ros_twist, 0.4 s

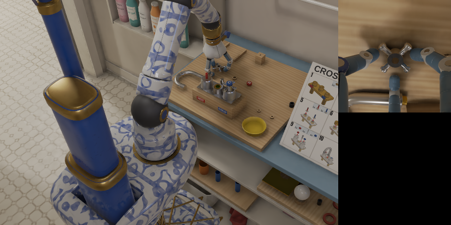R 541 104 778, 12 0 -99, -50 -87 -6, 50, tips 0 -34 147, 30 17 147, -26 15 146. Base. Camera -485 -652 1799, 49 52 -70, 65 -76 -10

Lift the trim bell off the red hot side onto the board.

twist: {linear: {x: -0.013, y: -0.006, z: 0.105}, angular: {x: -0.01, y: 0.01, z: 0.11}}
gripper: {position: 0.053}
thumb: {thumb_x: 0.000, thumb_y: 0.000, thumb_z: 0.000}
index: {index_x: 0.000, index_y: 0.000, index_z: 0.000}
middle: {middle_x: 0.002, middle_y: 0.000, middle_z: -0.001}
cmd_vel: {linear: {x: 0.000, y: 0.000}, angular: {z: 0.000}}
